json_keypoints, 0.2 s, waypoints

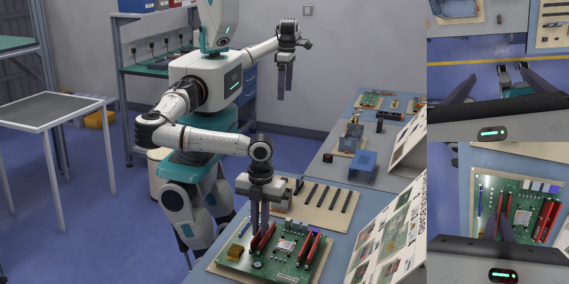R 394 -504 49, 2 0 -100, 100 -9 2, 13. L 308 163 259, 0 0 -100, 0 -100 0, 128. Base. Camera 643 -1477 756, -34 85 -40, 93 36 -2
{"right": {"points": [392.1, -503.7, 168.7, 377.9, -502.4, 48.4, 410.5, -505.4, 49.0]}, "left": {"points": [307.8, 162.7, 378.8, 307.8, 88.7, 258.8, 307.7, 236.7, 258.8]}, "base": [0.0, 0.0, 0.000]}

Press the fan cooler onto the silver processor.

{"right": {"points": [392.0, -502.6, 188.8, 377.9, -501.3, 68.5, 410.5, -504.3, 69.1]}, "left": {"points": [307.9, 162.7, 378.5, 307.9, 88.7, 258.5, 307.8, 236.7, 258.5]}}
